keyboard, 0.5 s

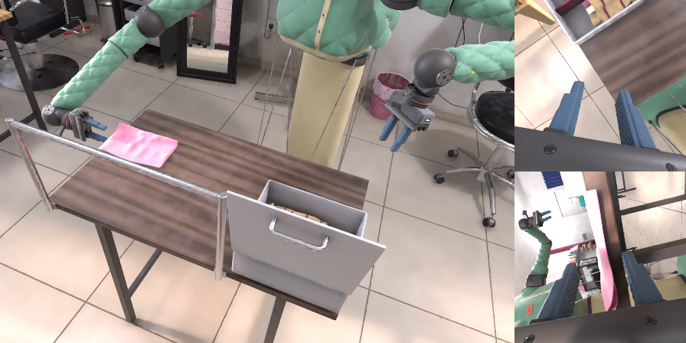R -471 888 1065, 93 7 -35, -6 100 2, 48. L 403 582 752, -18 98 -8, -41 0 91, 36. Camera 1653, 7 69 72, 100 -10 0

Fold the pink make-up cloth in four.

R> d24 r1 s9
